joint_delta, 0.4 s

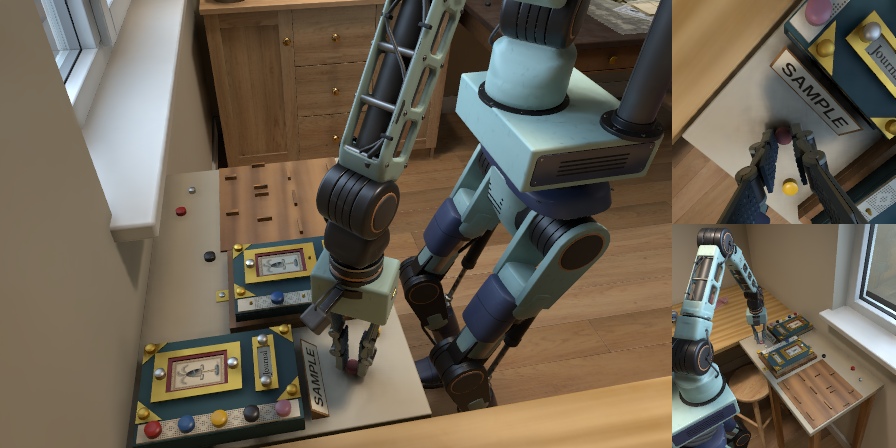R joints -42 48 -2 104 3 28 -20, 398 314 21, 0 0 -100, 85 -52 0, 18. Torso joints 407. Base. Camera 509 729 632, -16 -75 -65, -98 21 0

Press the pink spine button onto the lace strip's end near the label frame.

R504429497529499540507482 B500500500
